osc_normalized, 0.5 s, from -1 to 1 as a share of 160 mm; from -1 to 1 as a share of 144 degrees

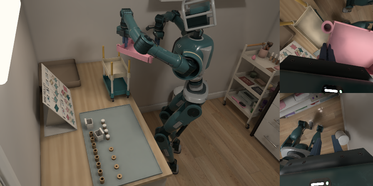R 303 -197 297, 1 0 -100, 48 -88 0, 34. L 470 104 402, 1 0 -100, -95 30 -1, 3. Base. Camera 86 1390 1049, 16 -77 -61, -97 -25 7

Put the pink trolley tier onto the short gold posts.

[0.000, 0.000, 0.000, 0.000, 0.000, 0.000, 0.38, 0.046, 0.063, -0.005, -0.003, 0.002, 0.155, 1.00, 0.000, 0.000, 0.000]
